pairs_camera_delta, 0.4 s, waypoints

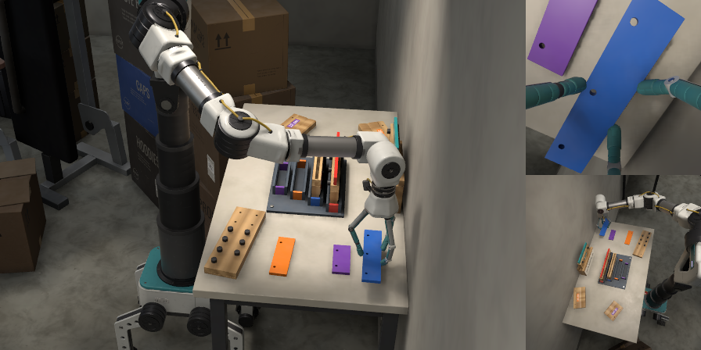R 299 208 2011, 0 82 57, 99 8 -11, 57, tips 0 -38 199, 28 18 199, -28 17 199. Base. Camera 1381, 0 -82 -57

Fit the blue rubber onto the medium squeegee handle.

position x=+0 y=-1 z=-1 rotation rx=+0.1 ry=-0.1 rz=+0.1 grip=-14 thumb thumb_x=+0 thumb_y=+17 thumb_z=-3 index index_x=-10 index_y=-14 index_z=-3 middle middle_x=+10 middle_y=-14 middle_z=-3 | base forward=+0 left=+0 turn_left=+0.0
